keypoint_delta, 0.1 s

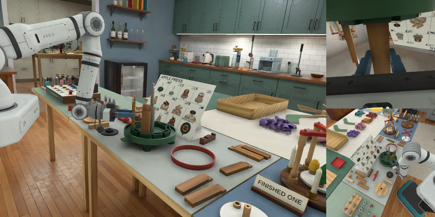R -120 298 964, 100 1 8, -8 0 100, 35. Base. Camera 428, 2 26 96, 100 -7 0

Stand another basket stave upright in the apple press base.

R500505500499501510501500490
